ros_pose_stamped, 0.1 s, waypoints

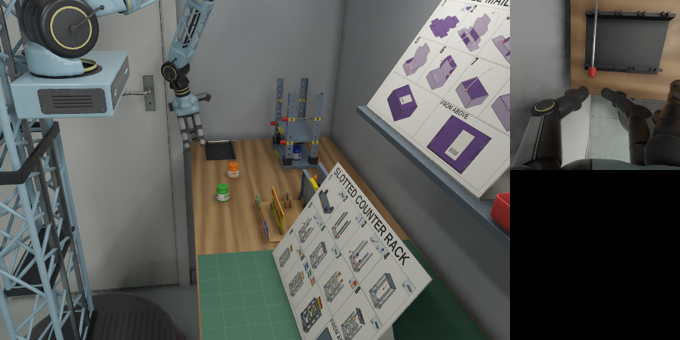R 363 528 859, 22 8 -97, 2 -100 -8, 20, tips 0 -23 176, 30 124 157, 0 21 178, -30 122 159. Base. Camera 348 -1068 1509, 15 88 -45, 99 -15 3
pose: {position: {x: 0.3625, y: 0.5284, z: 0.8585}, orientation: {x: -0.993, y: -0.005, z: -0.109, w: 0.041}}
gripper: {position: 0.0202}
thumb: {thumb_x: 0.0000, thumb_y: -0.0227, thumb_z: 0.1756}
index: {index_x: 0.0303, index_y: 0.1244, index_z: 0.1571}
middle: {middle_x: 0.0000, middle_y: 0.0208, middle_z: 0.1781}
ring: {ring_x: -0.0303, ring_y: 0.1221, ring_z: 0.1594}
base: {forward: 0.0000, left: 0.0000, turn_left: 0.000}

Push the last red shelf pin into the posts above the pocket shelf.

pose: {position: {x: 0.3694, y: 0.5347, z: 0.8407}, orientation: {x: -0.983, y: 0.003, z: -0.177, w: 0.054}}
gripper: {position: 0.0205}
thumb: {thumb_x: 0.0000, thumb_y: -0.0228, thumb_z: 0.1755}
index: {index_x: 0.0303, index_y: 0.1243, index_z: 0.1576}
middle: {middle_x: 0.0000, middle_y: 0.0205, middle_z: 0.1782}
ring: {ring_x: -0.0303, ring_y: 0.1239, ring_z: 0.1574}
base: {forward: 0.0006, left: 0.0000, turn_left: 0.000}
